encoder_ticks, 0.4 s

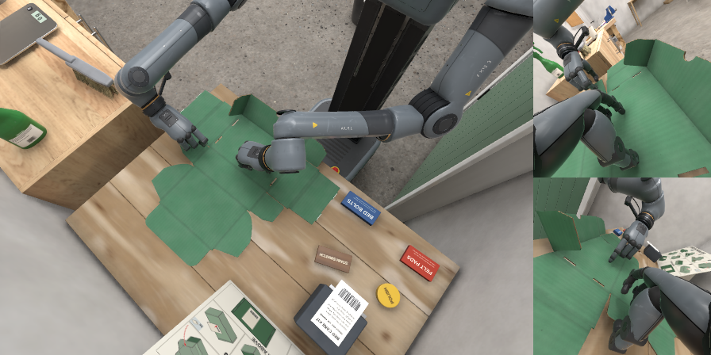R joints 39 26 -14 55 77 -87 -87, 609 -213 29, 0 14 -99, -3 99 14, 29, tips 17 15 108, 27 77 109, 6 44 75, -13 40 67. L joints 26 13 -35 87 48 -69 -39, 534 -28 18, 1 0 -100, -21 98 0, 46, tips 17 -4 123, 28 -90 125, 6 -44 74, -13 -41 65. Torso joints 709. Base. Camera 733 213 754, -24 -24 -94, -67 75 -2
2493,2346,1892,2672,2929,1057,1062,29,17,15,108,27,77,109,6,44,75,-13,40,67,2345,2192,1644,3033,2596,1262,1607,46,17,-4,123,28,-90,125,6,-44,74,-13,-41,65,709,0,0,2048

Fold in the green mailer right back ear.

2489,2342,1895,2739,2930,1038,1126,26,17,17,107,27,77,109,6,44,75,-13,40,67,2344,2189,1637,3009,2591,1273,1600,47,17,-4,124,28,-90,125,6,-44,73,-13,-41,65,708,0,0,2048
